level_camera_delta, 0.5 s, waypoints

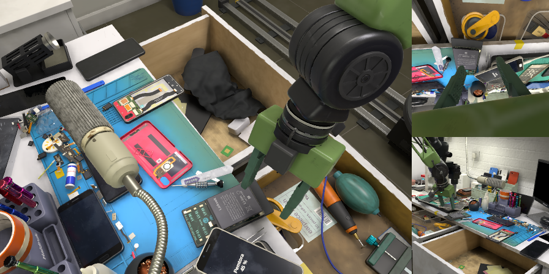R 72 452 190, -26 93 -28, 74 0 -68, 64. Camera 610, -4 83 56, 100 5 0

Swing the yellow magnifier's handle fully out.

R523507496500546499493
